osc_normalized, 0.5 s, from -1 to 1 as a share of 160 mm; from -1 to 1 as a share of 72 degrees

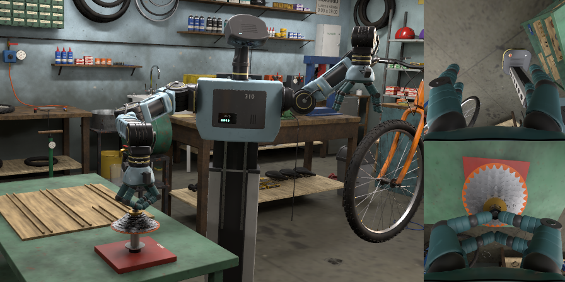R 599 -285 145, -1 0 -100, -64 77 0, 7, tips 19 -10 108, 19 13 108, -19 6 108, -19 -6 108. L 352 369 444, 0 0 -100, 0 -100 0, 112, tips 19 66 131, 19 -66 131, -19 -66 131, -19 66 131. Base. Camera 1946 -56 595, -98 -2 -17, -3 100 4

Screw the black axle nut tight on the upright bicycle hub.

[-0.005, -0.115, -0.001, -0.002, -0.001, -0.804, 1.00, 0.000, 0.000, 0.000, 0.000, 0.000, 0.000, 0.000, 0.000, 0.000, 0.000, 0.000, 0.000, 0.000, 0.000, 0.000, 0.000, 0.000, 0.000, -1.00, 0.000, 0.000, 0.000, 0.000, 0.000, 0.000, 0.000, 0.000, 0.000, 0.000, 0.000, 0.000, 0.000, 0.000, 0.000]
